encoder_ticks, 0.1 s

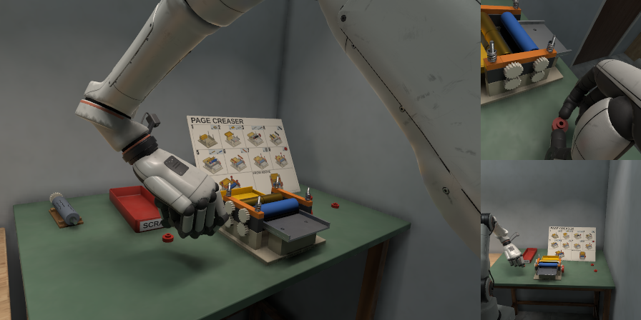R joints -21 35 87 -61 106 132, 604 62 54, 20 -17 -97, -65 -76 0, 8, tips 24 45 154, 25 86 156, 9 63 94, -14 59 84, -30 58 76. Torso joints 429. Base. Camera 56 250 335, 87 -45 -20, -44 -89 8
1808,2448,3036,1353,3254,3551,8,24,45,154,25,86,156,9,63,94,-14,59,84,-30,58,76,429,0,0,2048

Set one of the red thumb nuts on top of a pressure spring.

1843,2372,3098,1362,3247,3420,0,25,49,153,26,81,154,9,64,92,-15,60,81,-31,59,74,429,0,0,2048
